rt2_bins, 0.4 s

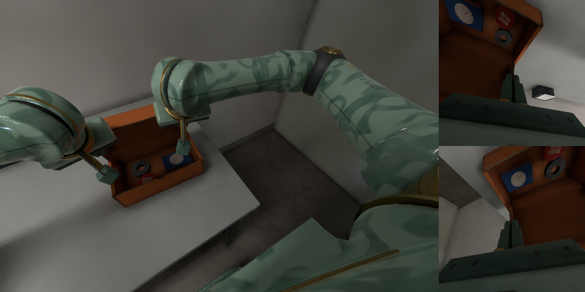R 515 -119 183, 55 -7 -83, 18 98 4, 3. L 523 91 181, 55 4 -83, -13 99 -4, 3. Base. Camera 169 -37 500, 55 -31 -77, -49 -87 0

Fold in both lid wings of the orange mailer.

0 109 125 105 119 73 144 241 109 133 106 136 73 112 241 128 128 128
